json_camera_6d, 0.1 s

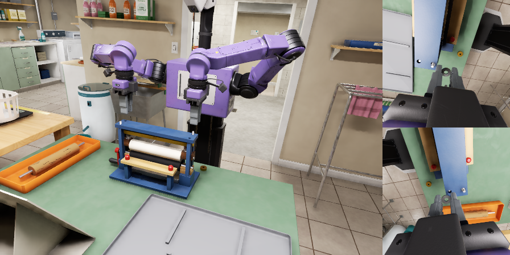R -256 -72 924, -6 91 41, -31 37 -87, 20. L 15 -28 871, -6 91 40, 32 -36 88, 20. Base. Camera 586, 6 -91 -40
{"right": {"position": [-0.256, -0.072, 0.924], "rotation": [0.948, 0.180, -0.263, -0.313, 0.370, -0.875], "gripper": 0.020}, "left": {"position": [0.015, -0.028, 0.871], "rotation": [-0.945, -0.183, 0.270, 0.320, -0.363, 0.875], "gripper": 0.020}, "base": [0.000, 0.000, 0.000]}

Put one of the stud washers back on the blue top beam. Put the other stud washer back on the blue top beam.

{"right": {"position": [-0.269, -0.054, 0.892], "rotation": [0.948, 0.180, -0.264, -0.313, 0.360, -0.879], "gripper": 0.015}, "left": {"position": [0.009, -0.013, 0.844], "rotation": [-0.946, -0.180, 0.270, 0.319, -0.360, 0.877], "gripper": 0.015}, "base": [0.000, 0.000, 0.000]}
